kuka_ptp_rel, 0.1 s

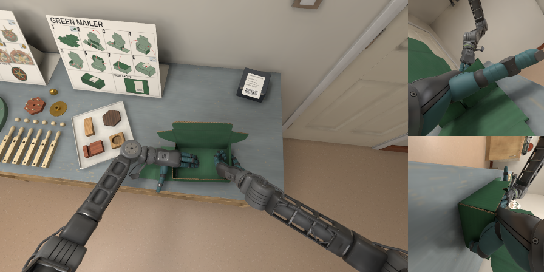R joints 4 41 -56 111 -10 -31 -34, 426 -96 851, 82 -15 -55, 2 97 -23, 11, tips 17 34 122, 20 59 122, 4 62 122, -12 67 121. L joints 7 22 -26 76 93 -69 -101, 402 82 805, 0 -47 -88, 7 88 -47, 89, tips 122 -2 32, 17 -106 124, 5 -107 125, -12 -102 121. Torso joints 639. Base. Head 0 69. Camera 217 0 1617, 36 0 -93, 0 -100 0

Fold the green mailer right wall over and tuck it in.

R: GRIP(0.0)
R: SET_thumb({thumb_x -0.5, thumb_y -4.7, thumb_z 1.0})
R: SET_index({index_x 0.0, index_y 2.8, index_z 0.8})
R: SET_middle({middle_x 0.0, middle_y 2.9, middle_z 0.5})
R: SET_ring({ring_x 0.0, ring_y 2.7, ring_z -0.2})
L: GRIP(73.9)
